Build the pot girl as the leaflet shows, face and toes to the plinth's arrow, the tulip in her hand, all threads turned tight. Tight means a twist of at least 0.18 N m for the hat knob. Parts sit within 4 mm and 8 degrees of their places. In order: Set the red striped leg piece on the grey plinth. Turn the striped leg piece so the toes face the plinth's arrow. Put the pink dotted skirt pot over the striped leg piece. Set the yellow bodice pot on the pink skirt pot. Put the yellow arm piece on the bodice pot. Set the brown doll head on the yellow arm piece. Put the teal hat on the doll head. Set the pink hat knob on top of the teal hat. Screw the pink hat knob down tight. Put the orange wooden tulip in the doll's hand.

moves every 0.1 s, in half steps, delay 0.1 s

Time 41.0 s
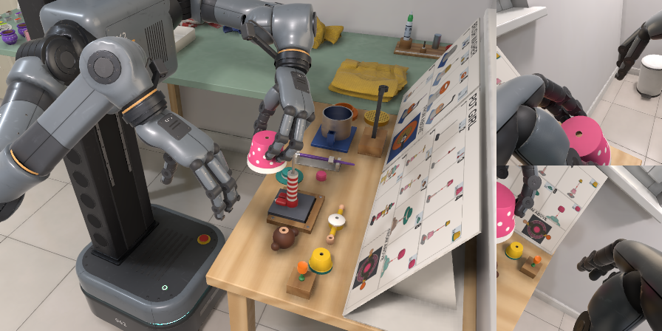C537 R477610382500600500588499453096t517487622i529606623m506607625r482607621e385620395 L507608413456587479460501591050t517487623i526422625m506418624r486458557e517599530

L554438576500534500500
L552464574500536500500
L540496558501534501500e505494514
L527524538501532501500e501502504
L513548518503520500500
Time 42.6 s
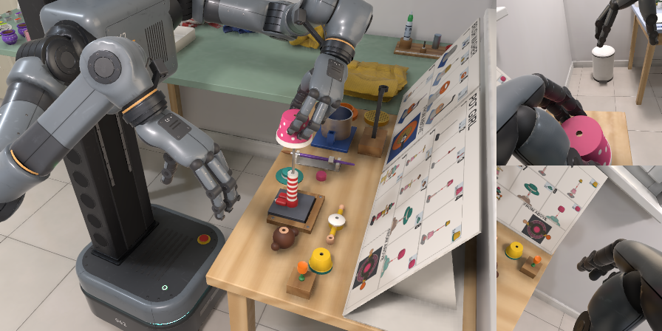C537 R477610382500600500588499453096t517487622i529606623m506607625r482607621e386620395 L520613433451587498496500600050t518487623i526422625m506418624r486458557e520600539

L500508503
L500508500
L500510500t500481497
L500512500
L500510500
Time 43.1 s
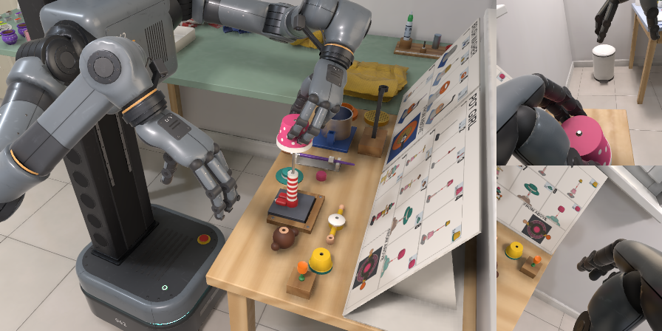C537 R477610382500600500588499453096t517487622i529606623m506607625r482607621e386620395 L521616433452588497496501600050t517487623i526422625m506418624r486458557e519602540

hold
hold
hold
L500512500
L500526500
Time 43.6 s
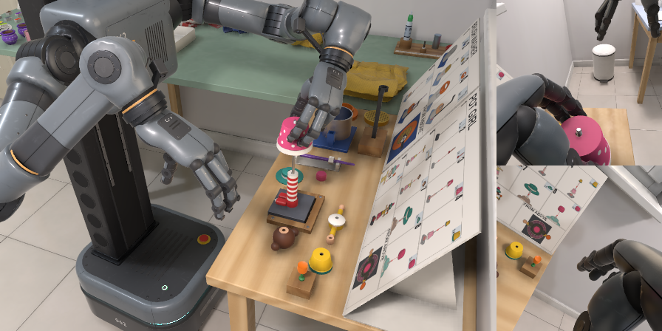C537 R477610382500600500588499453096t517487622i529606623m506607625r482607621e386620395 L521617433452588497496501600050t517487623i526422625m506418624r486458557e519603540

L500536500501500501500
L500540500
L500546500
L500552500
L499562501
